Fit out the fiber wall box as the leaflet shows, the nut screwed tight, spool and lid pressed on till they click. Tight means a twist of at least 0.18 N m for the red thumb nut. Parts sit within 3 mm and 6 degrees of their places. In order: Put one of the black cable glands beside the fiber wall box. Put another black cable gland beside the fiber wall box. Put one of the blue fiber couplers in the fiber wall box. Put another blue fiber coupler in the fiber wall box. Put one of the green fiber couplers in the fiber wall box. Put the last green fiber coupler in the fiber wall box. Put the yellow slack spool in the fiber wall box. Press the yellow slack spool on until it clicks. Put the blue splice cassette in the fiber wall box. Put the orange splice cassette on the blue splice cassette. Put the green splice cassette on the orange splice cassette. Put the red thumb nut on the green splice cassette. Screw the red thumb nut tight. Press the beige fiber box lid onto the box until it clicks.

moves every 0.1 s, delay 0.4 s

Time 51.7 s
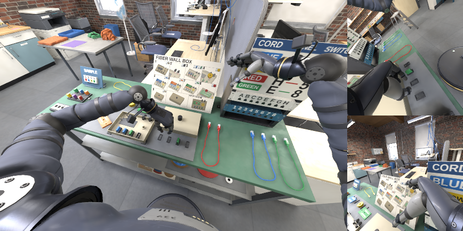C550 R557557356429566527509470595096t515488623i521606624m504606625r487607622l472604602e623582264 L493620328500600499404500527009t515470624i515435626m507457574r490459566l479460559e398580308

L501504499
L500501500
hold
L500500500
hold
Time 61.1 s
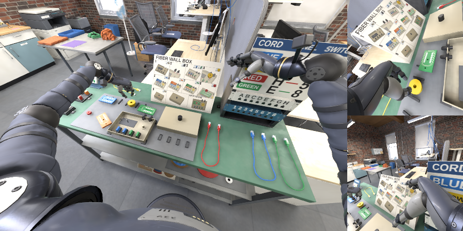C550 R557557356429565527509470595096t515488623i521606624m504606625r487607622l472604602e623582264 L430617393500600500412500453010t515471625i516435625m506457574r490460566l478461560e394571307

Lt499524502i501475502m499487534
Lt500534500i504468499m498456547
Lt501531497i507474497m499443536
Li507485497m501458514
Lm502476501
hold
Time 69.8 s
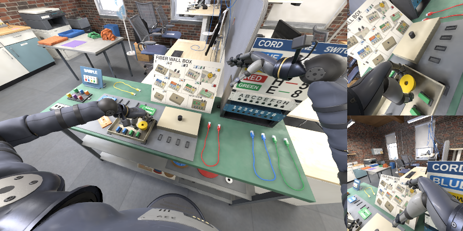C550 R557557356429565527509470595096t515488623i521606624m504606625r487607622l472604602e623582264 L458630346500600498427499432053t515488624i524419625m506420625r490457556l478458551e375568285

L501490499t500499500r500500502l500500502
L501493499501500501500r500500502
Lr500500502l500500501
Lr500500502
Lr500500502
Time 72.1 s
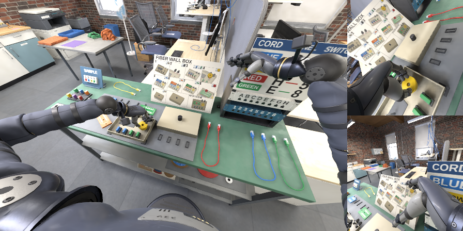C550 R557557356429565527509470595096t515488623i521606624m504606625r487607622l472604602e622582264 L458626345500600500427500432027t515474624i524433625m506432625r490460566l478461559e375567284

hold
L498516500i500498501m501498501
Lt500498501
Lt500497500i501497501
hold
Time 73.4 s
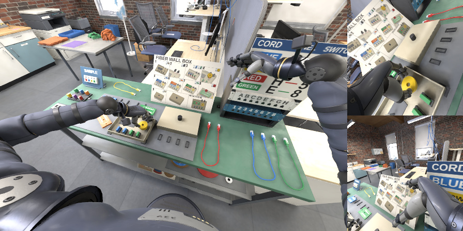C550 R557557356429565527509470595096t515488623i521606624m504606625r487607622l472604602e622582264 L458627346499600500427499432050t515482624i525416625m507417625r490460566l478461559e375567285

L500506500t500497500
L500510501
L500510500
L500507500
hold
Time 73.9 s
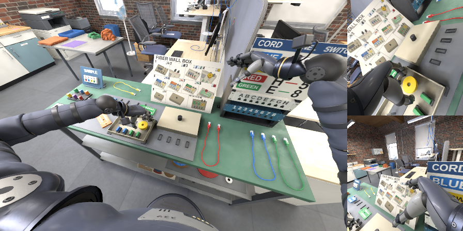C550 R557557356429565527509470595096t515488623i521606624m504606625r487607622l472604602e622582264 L458626345499600500427500432063t515492624i524415625m506414625r490460566l478461559e375567285

L500501500
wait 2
Lt500495500i500505500m500505500
hold
Lt500495500i500505500m500505500
Lt500496500i500505500m500505500
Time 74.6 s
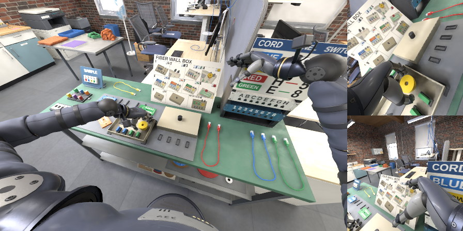C550 R557557356429565527509470595096t515488623i521606624m504606625r487607622l472604602e623582264 L458630345500600500427500432061t515491624i524415625m506415625r490460566l478461559e375568284

Lt500496500i500505500m500505500
Lt500496500i500505500m500505500
Lt500497500i500501500m500502500
Lt501489499i499505500m500505499r500500498l501500498
Lt501481497i499508499m500508498r500500497
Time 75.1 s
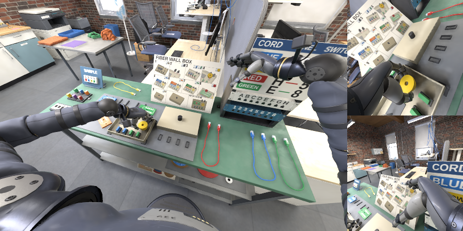C550 R557557356429565527509470595096t515488623i521606624m504606625r487607622l472604602e622582264 L458630346500600500427500432048t515485624i524423625m506423625r490460566l478461559e375568284

Lt501480496i499509498m500509497r500500497l501499497
L500499500t502479496i499512498m500512497r500500497
L501497500r500500497l500500498
L501495500r500500497l500500498
Lr500500497l500500498
hold
Lr500499497l500499498
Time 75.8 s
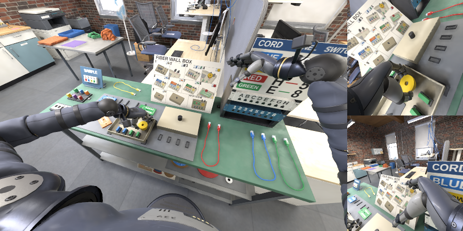C550 R557557356429565527509470595096t515488623i521606624m504606625r487607622l472604602e623582264 L458630345500600500427500432044t515483624i524424625m506424625r490460562l479460556e375568284

hold
hold
L500501499r499499499l500499498
L500503499
hold
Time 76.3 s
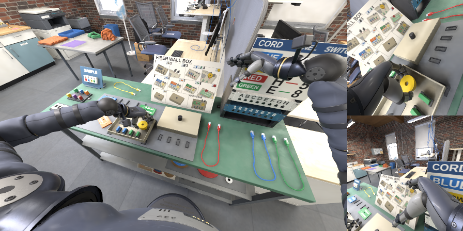C550 R557557356429565527509470595096t515488623i521606624m504606625r487607622l472604602e623582264 L458629346500600500427500432044t515484624i524424625m507424625r490459558l478459553e375568284

L500501500r500498499
hold
hold
Lt501489498i499505499m500505498r500501500
Lt500501500i500501500m500501500
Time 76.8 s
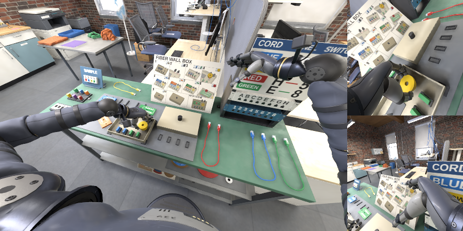C550 R557557356429565527509470595096t515488623i521606624m504606625r487607622l472604602e622582264 L458630345500600500427500432044t515483624i524424626m507424625r490458556l478458551e375568284

Lt500501500i500498500m500499500
Lt500502500i500497500m500497500
Lt500503500i500496500m500496500
Lt500505500i500494500m500494500r500501502l500501501
Lt500504500i500496500r500501504l500501503
Lt500502500l501502506
Lr500501506l500501504
Lt500499500l500500502
L500496500r500500504l500500502
L499488500r500500502
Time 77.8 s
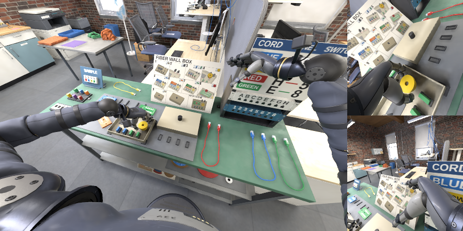C550 R557557356429565527509470595096t515488623i521606624m504606625r487607622l472604602e623582264 L458630346500600500427500432058t515490624i524417626m507417626r490459558l478459552e375568285

L493480505500498500500r500500502
L484474513500496500500l501500502
L473478522500494500500
L464488530500493499500
L458497534500492500500l500501501
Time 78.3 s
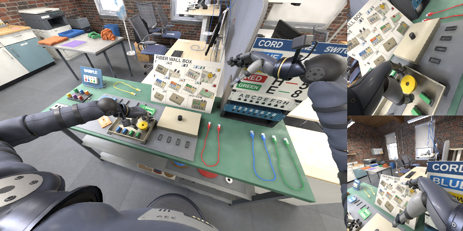C550 R557557356429565527509470595096t515488623i521606624m504606625r487607622l472604602e623582264 L458628345500600500427500432058t515490624i524417626m507417626r490460565l478460557e375568284

L457500535500491500500
L457500535500491500500
L457500535500491500500
L458500534501491500500
L458500534501491501500
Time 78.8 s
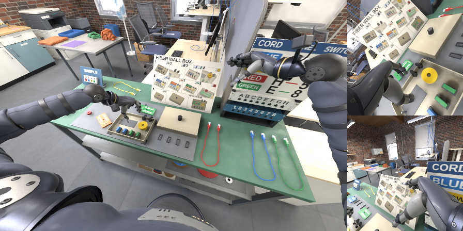C550 R557557356429565527509470595096t515488623i521606624m504606625r487607622l472604602e623582264 L440619360500600500436500423058t515490624i524417626m507417626r490460566l479461560e373563282

L458500535500491501500e507503512
L457499535500491500500
L457499535501491500500
L458500534501491501500
L460502533500491501500
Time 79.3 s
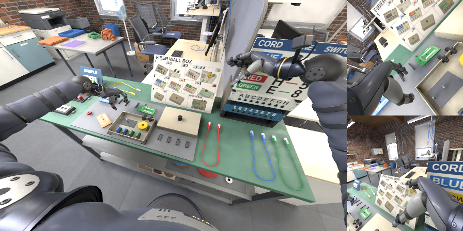C550 R557557356429565527509470595096t515488623i521606624m504606625r487607622l472604602e623582264 L419619377500600500449500414058t515490624i524417626m507417626r490460566l478461560e374564284

L463504531500492501500
L471508524501494501500
L482513515501496501500
L491513507
L497507503
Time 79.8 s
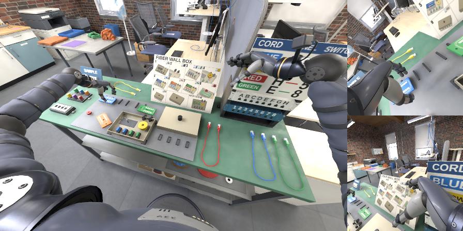C550 R557557356429565527509470595096t515488623i521606624m504606625r487607622l472604602e623582264 L397619395501600499464500407058t515490624i524417626m507417626r490460566l478461560e382568295

L499503501
hold
hold
hold
hold
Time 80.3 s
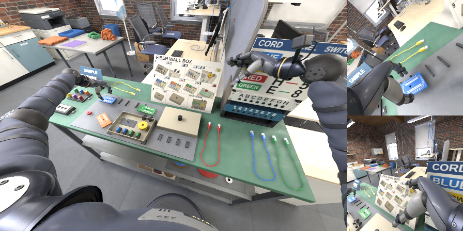C550 R557557356429565527509470595096t515488623i521606624m504606625r487607622l472604602e623582264 L387624403500600500470500405058t515490624i524417626m507417626r490460566l478461560e389571303

L500506500t500504500i500496500m500497500
L500512500
L501517500t500503500
L500517500
L500514500
L500509499
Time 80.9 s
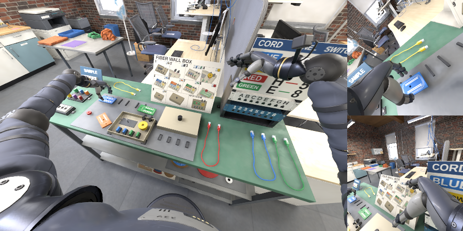C550 R557557356429565527509470595096t515488623i521606624m504606625r487607622l472604602e623582264 L387626403500600500469500405061t515491624i524415626m507415626r490460566l478461560e389572303

L500504500
L500501500
hold
hold
hold
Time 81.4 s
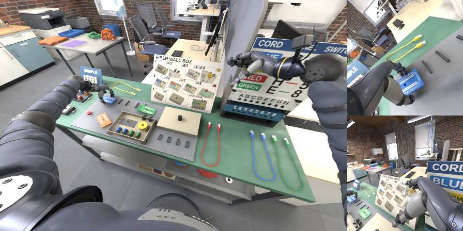C550 R557557356429565527509470595096t515488623i521606624m504606625r487607622l472604602e623582264 L387633403500600500470500405064t515493624i524413626m507414625r490460566l478461560e391574303

Li499500500
Lt500495500i500505500m500505500
hold
Lt500495500m500505500
Lt500496500i499500500m500505500
Lt500496500m500505500
Lt500499500i500502500m500501500
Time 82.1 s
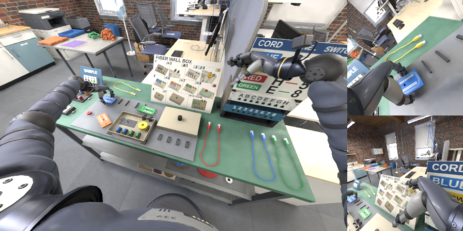C550 R557557356429565527509470595096t515488623i521606624m504606625r487607622l472604602e622582264 L387633403500600500469500405060t515491624i524414625m507417626r490460566l478461560e391575304

Lt500495500i500504500m500502499r500500498l501499498
Lr500500497
L501499498t500494499i500505500m499503499r500500497l501500497
L505494494m499504499r500500497l500500498
L511491488r500500497l500500498
L517489481m500506499l500500498e478489479
L524489475t499494500r500499498l500499498
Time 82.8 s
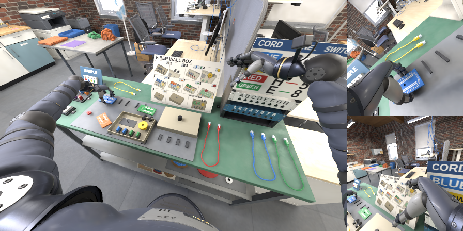C550 R557557356429565527509470595096t515488623i521606624m504606625r487607622l472604602e622582264 L387633403500600500469500405055t515487625i524414625m507419625r490460564l479460558e391575304

L530490469500499499500
L534491466
L536490464
L536489464r499499499l500500499
L536489464
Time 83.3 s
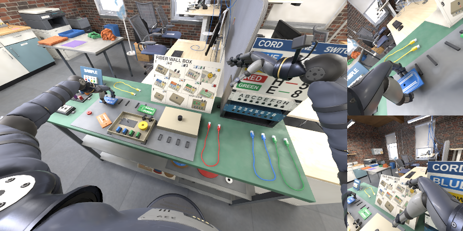C550 R557557356429565527509470595096t515488623i521606624m504606625r487607622l472604602e623582264 L396629394499600500470500405053t515487624i524418625m506420625r490459560l479460554e379569291

L536489464
L536490464499500500500
L534490466
L532491468
L528494471
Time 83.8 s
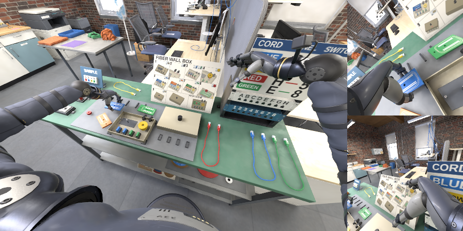C550 R557557356429565527509470595096t515488623i521606624m504606625r487607622l472604602e623582264 L413624377500600501471501404053t515487624i524418625m506420625r490458559l478459553e373563282

L524498476
L516501483
L509504491
L503504497
L501503499
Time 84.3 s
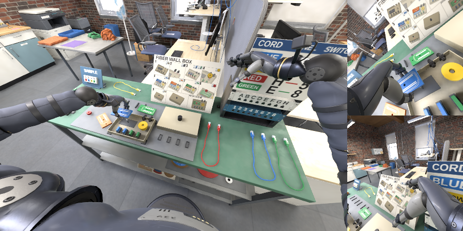C550 R557557356429565527509470595096t515488623i521606624m504606625r487607622l472604602e622582264 L431620359499600501471500404053t515487624i524418625m506420625r490458559l478459553e370559276

L500501500
hold
hold
L501503500500501501500
L502506499500503503500
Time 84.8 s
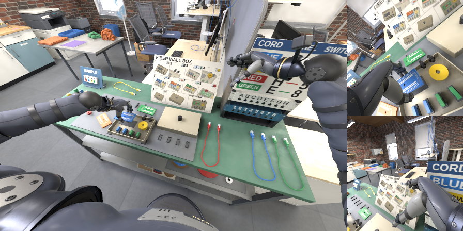C550 R557557356429565527509470595096t515488623i521606624m504606625r487607622l472604602e623582264 L435621354500600500471500404053t515487624i524418625m506420625r490458559l478459553e370559276

L501509499
L501511500
L500515500
L500518500
L500520500
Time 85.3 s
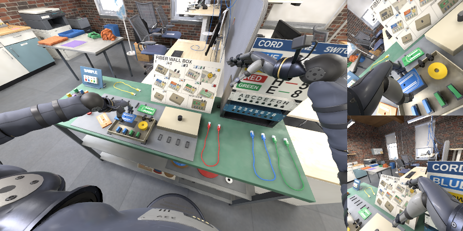C550 R557557356429565527509470595096t515488623i521606624m504606625r487607622l472604602e623582264 L436623354497600500468499405053t515487624i524418625m506420625r490458559l478459553e370560277

L500518500
L500512499
L500505500m501504500
L500502500
hold
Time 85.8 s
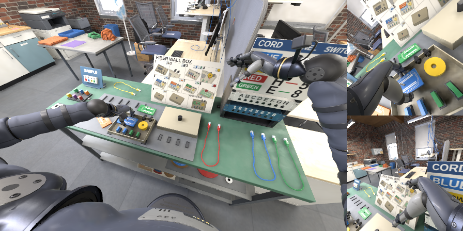C550 R557557356429565527509470595096t515488623i521606624m504606625r487607622l472604602e623582264 L436632354497600500468499405053t515487624i524418625m506420625r490458559l478459553e371563278

hold
hold
Lt500497500m500502500
Lt500501500i500501500m500500499
Lt500502500i500498500m500498500
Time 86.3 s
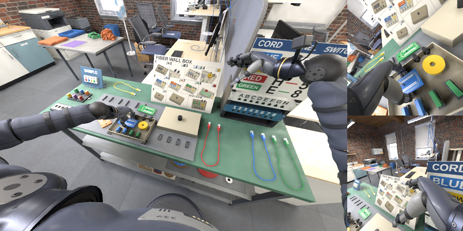C550 R557557356429565527509470595096t515488623i521606624m504606625r487607622l472604602e623582264 L436634354497600501468500405053t515487624i524418625m507420626r490458559l478459553e371564278

Lt500503500i500497500m500497500
Li500496500m500496500
Li500499500
hold
Lm500496500
L500497501499499500500
L499490501499498500500m500495500
L496484502500492500500
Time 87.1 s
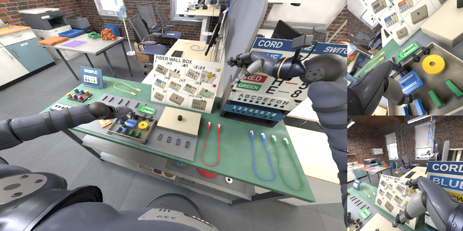C550 R557557356429565527509470595096t515488623i521606624m504606625r487607622l472604602e623582264 L436634354497600501468500405058t515490625i524415625m506419626r490458559l478459553e371564278

L491484502500483500500
L487489502500475500500r500500502l500501502
L484494502500471500500m500501500l501502503
L483497503500469500500l501502503
L483497503500468500500r500500502l501501503e505505510
L483497502500468500500
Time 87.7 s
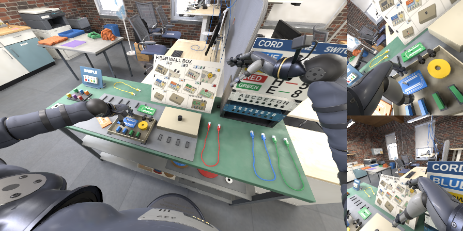C550 R557557356429565527509470595096t515488623i521606624m504606625r487607622l472604602e622582264 L434628354497600500481499402061t515491625i524416625m506414626r490458559l478459553e371562277

L484497503500469500500r500500502
L483497503500469500500r500500502l500500501
L483497503500469501500r500500502
L483498502500469501500l500499501
L484498502500468500500r500501501
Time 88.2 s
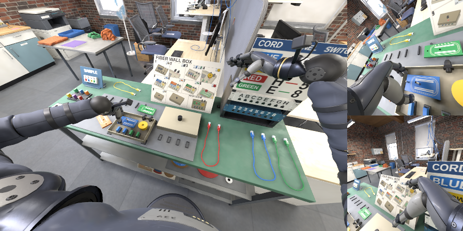C550 R557557356429565527509470595096t515488623i521606624m504606625r487607622l472604602e622582264 L424626355499600499543500410060t515491624i524416625m506415626r490458562l479462558e373566282

L483498502500468500500r500501501
L483497503500469501500
L483497503500469501500r500501501e511505515
L484497503500469501500
L484498503500469501500e510498515
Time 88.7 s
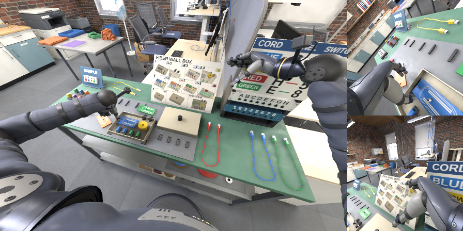C550 R557557356429565527509470595096t515488623i521606624m504606625r487607622l472604602e623582264 L416625357500600499583500444060t515491624i524416625m506415626r490459565l478461559e377570288

L484498502500469500500e507484516
L483497502500468500500e506474517
L482496502500468501500e507475516
L484497503500470501500e508481514
L485499503500472500500e507488510
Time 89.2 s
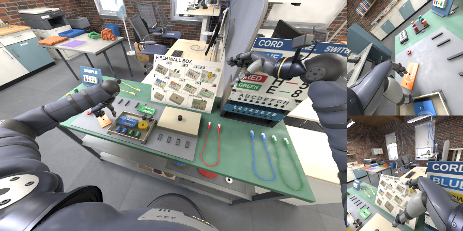C550 R557557356429565527509470595096t515488623i521606624m504606625r487607622l472604602e623582264 L406623358499600499600501505060t515491624i524416625m506415626r490460566l478461559e384570297

L487504502500477500500e506494507
L491510501500484500500e505499505
L495511500500491500500
L498506500500496500500
L500502500
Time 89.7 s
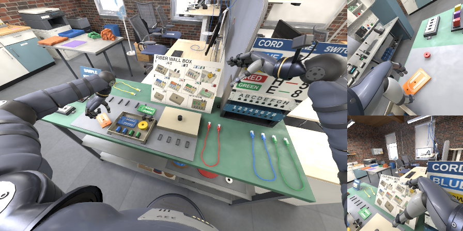C550 R557557356429565527509470595096t515488623i521606624m504606625r487607622l472604602e622582264 L397622360499600499582501557060t515491624i524416625m506415626r490460566l478461559e387561303

hold
hold
hold
L499506500t500502500i500498500m500498500
L499513499
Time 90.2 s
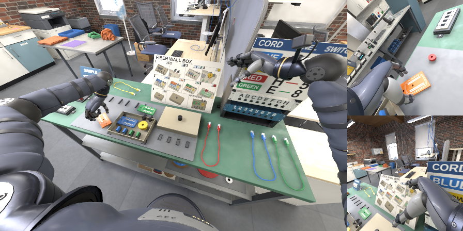C550 R557557356429565527509470595096t515488623i521606624m504606625r487607622l472604602e623582264 L395626360499600499574501567060t515491624i524416625m506415626r490460566l478461559e388562305

L500518499500501500500
L500518500
L500516500
L500512500
hold
